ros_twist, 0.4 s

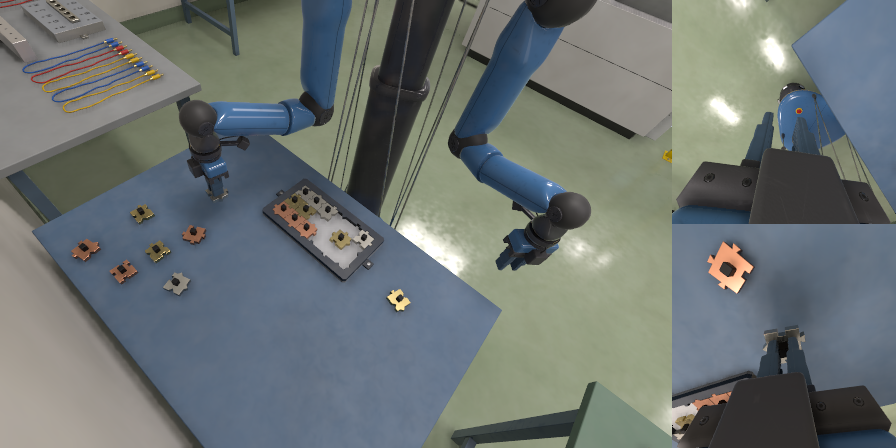R 306 -413 78, 0 -1 -100, -64 -77 1, 13. L 328 363 88, 0 0 -100, 24 -97 0, 28. Base. Camera 834 -70 791, -58 -2 -81, -20 97 12

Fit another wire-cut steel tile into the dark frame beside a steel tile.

right_twist: {linear: {x: -0.002, y: 0.215, z: 0.019}, angular: {x: 0.00, y: 0.01, z: 0.10}}
right_gripper: {position: 0.000}
left_twist: {linear: {x: 0.000, y: 0.000, z: 0.000}, angular: {x: 0.00, y: 0.00, z: 0.00}}
left_gripper: {position: 0.028}
cmd_vel: {linear: {x: 0.000, y: 0.000}, angular: {z: 0.000}}
